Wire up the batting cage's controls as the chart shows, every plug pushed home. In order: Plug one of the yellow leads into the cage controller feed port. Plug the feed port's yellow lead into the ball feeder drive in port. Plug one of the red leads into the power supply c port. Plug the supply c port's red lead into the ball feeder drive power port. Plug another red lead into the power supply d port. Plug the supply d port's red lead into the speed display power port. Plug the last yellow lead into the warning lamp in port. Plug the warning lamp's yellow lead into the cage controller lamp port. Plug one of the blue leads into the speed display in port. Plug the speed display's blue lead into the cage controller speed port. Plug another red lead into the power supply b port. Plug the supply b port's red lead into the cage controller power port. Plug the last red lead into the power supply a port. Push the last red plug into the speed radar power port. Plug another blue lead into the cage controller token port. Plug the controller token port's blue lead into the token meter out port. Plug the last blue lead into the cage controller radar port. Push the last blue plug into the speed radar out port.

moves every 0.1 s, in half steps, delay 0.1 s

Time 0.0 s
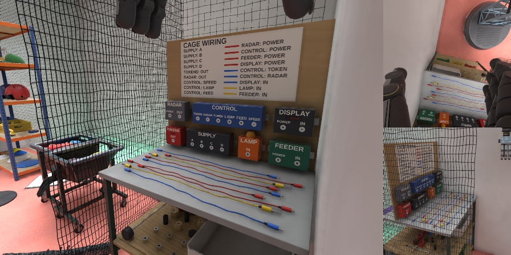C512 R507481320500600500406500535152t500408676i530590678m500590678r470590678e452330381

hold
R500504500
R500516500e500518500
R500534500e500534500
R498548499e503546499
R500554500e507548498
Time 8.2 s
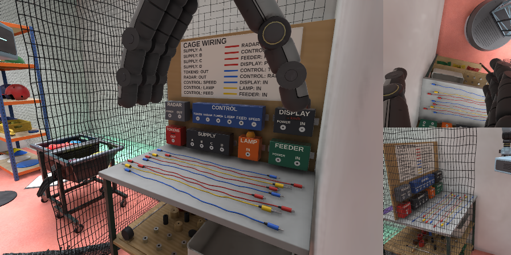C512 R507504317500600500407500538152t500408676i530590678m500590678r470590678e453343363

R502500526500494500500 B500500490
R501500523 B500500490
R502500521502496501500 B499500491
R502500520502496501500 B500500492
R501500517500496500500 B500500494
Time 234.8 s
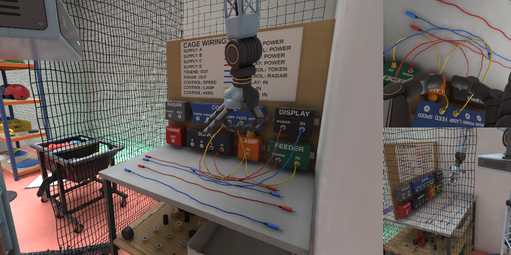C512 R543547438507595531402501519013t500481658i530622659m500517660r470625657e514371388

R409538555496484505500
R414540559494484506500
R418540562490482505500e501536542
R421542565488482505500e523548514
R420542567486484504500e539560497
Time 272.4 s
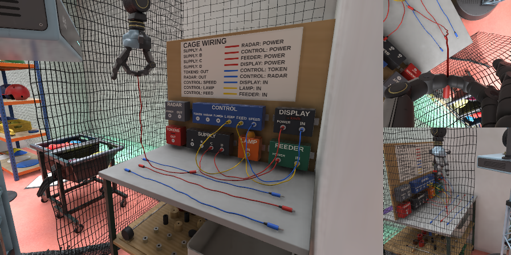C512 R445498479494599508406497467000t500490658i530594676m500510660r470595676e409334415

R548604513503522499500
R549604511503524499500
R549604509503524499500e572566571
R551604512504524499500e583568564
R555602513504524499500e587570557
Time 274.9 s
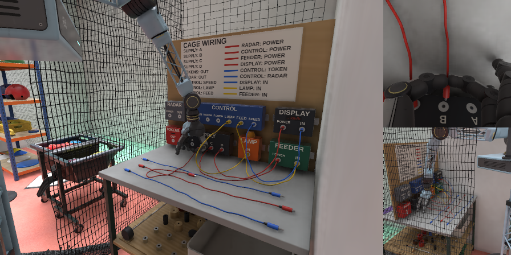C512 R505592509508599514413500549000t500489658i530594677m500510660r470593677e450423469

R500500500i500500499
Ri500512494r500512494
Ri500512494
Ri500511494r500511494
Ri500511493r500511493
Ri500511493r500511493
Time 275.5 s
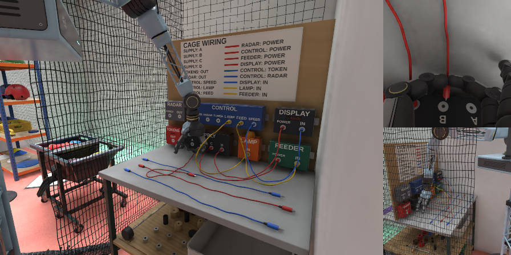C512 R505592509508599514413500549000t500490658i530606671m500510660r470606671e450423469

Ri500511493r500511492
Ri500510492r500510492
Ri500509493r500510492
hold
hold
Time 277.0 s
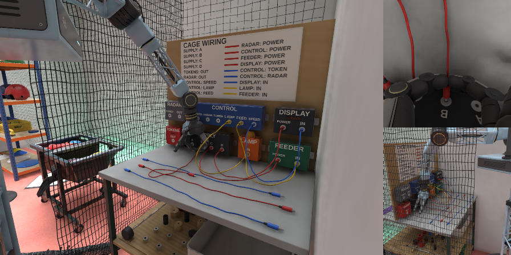C512 R509591512519598507415513551000t500490658i530624657m500510660r470625656e433432473

R501482504
R502480507
R504480508
R505482510i500502498r500502498
R507488513
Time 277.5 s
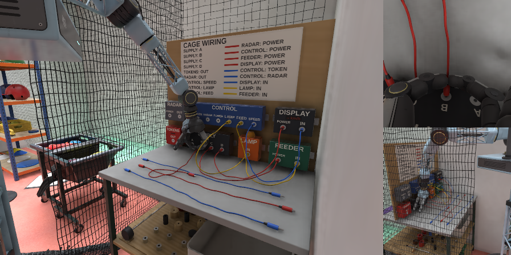C512 R509588513518598507415512551000t500489659i530624657m500511661r470625656e432430473

R506492514r500502498
R507496513r500502498
hold
hold
R502496507
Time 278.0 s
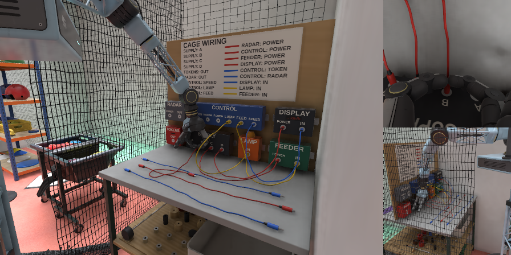C512 R509587514518598506415513551000t500489659i530626655m500511661r470626655e432431473

hold
R503496509
R506496514
R507496517
R509496518
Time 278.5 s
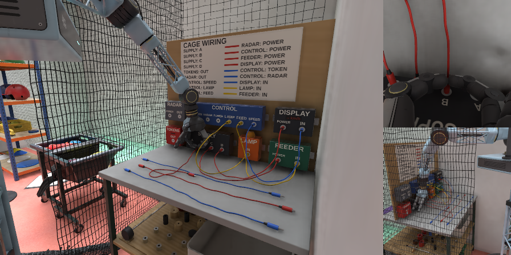C512 R509587514518598506415513551000t500489659i530626655m500511661r470627655e432431473

R510496520t500505497
R509496518
R505498510
R501498504
R501498503501498498500
hold
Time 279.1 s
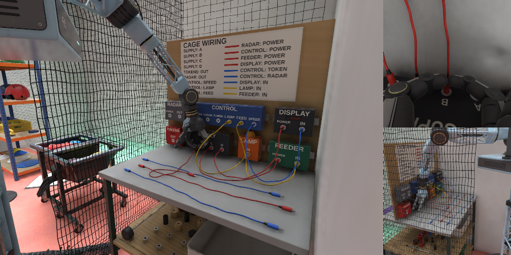C512 R509587514519598507415513551000t500489659i530626655m500511661r470627655e432431473

hold
R500498500t500496499i500498501m500502499r500498501
R497498495t500491499m500506499
R492494487t500490499i500499501m500507499r500500499
R484490478t500494500r500503498e508468496
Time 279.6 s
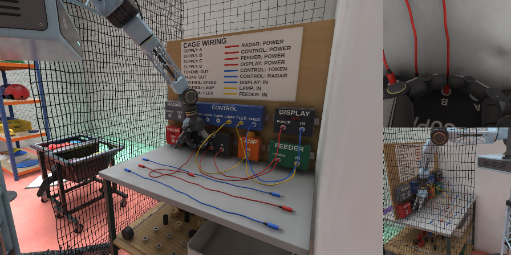C512 R509587514519598507415513551007t500484658i530624657m500514660r470621660e431429473

R479478468t500499500m500502500r500503497e506450494
R473466458500502500500r500504497e500440492
R464456449501506503500m500499500r500502498e491428489
R458452441501512503500e483424486
R456454434501520503500e481428486
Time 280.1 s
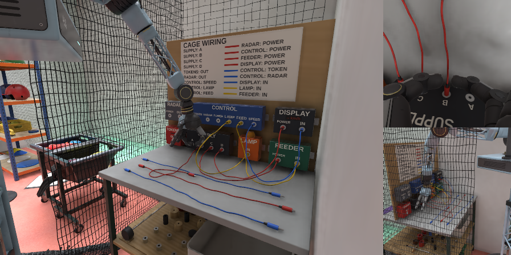C512 R503581505519598507416513552013t500481658i530625657m500517660r470625657e432417471

R455460431499530504500r500503497e477438486
R455468431501536504500e474450488
R460474435501538504500e478460489
R463482438501540504500e482468490
R467484444503540505500e482472492
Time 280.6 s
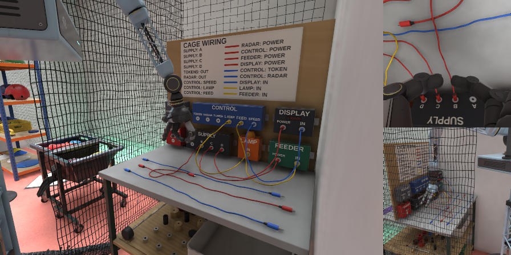C512 R491570486518598504434509575012t500481658i530625657m500517660r470622659e428398467

R468486448503538505500e483476493
R473486452503538503500e490478493
R483490453501540503500e500480492
R499492451501540503500e511484493
R515494459503538503500e518492495
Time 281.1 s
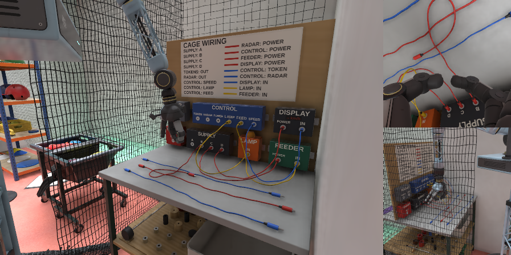C512 R485567474516599501461505592012t500481658i530625657m500517660r470622659e427393465

R528496465505538504500
R533502468504538501500
R536506473504538501500
R531508474504538501500
R529512474504540501500
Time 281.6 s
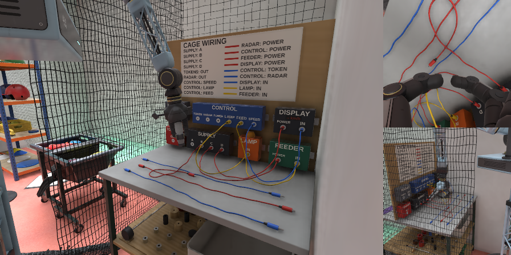C512 R491567465515599499494501600012t500481658i530625657m500517660r470622659e434393464

R523516474504540499500
R520520475504538499500
R515522478504538499500
R515524480504538499500
R511526485504536499500
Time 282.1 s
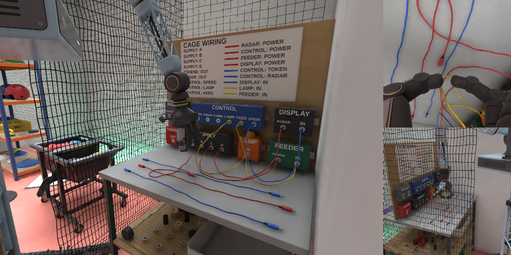C512 R497571459514599498530498595012t500481658i530625657m500517660r470622659e441397464

R509528486504534499500e517524505
R505530491503530499500
R502534494503526499500
R501544498503516499500
R503548499
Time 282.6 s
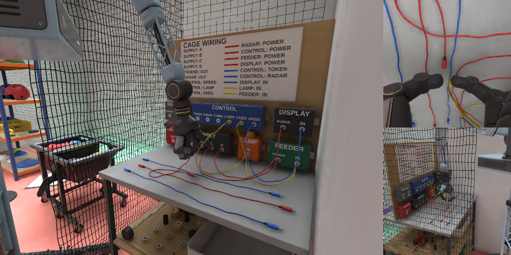C512 R499579456514599497556494583012t500481658i530625657m500517660r470622659e447403465

R499532502e488538513
hold
hold
hold
R489520503t500498500m500502500
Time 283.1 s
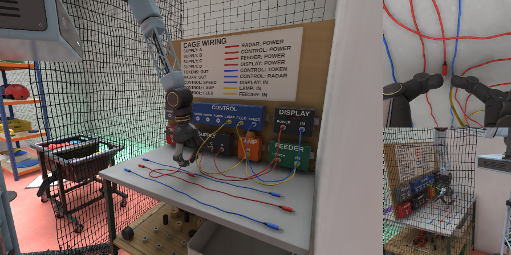C512 R499586456515599497558494581012t500481658i530625657m500517660r470622659e446410467

R477538505
R475544507e469546518
R484540505e474544515
R491536501e486540510
R496532501e491536508
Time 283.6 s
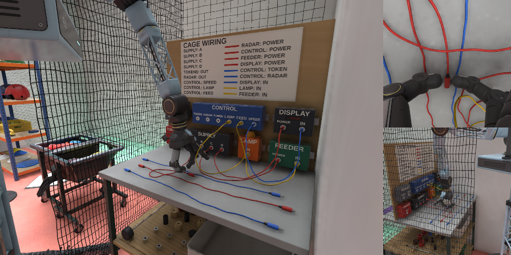C512 R495595457515599497558494581016t500479658i530625657m500518660r470622659e441420470

R500520500e494522505
Re495510503
R510500501
R516500501
R520500498
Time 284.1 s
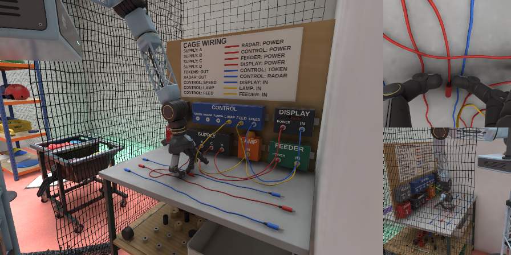C512 R495598457515599497558494581016t500479657i530625657m500518660r470622659e442423471

R514502496
R508504496
Rt500500501
R503504499
Rm500500501
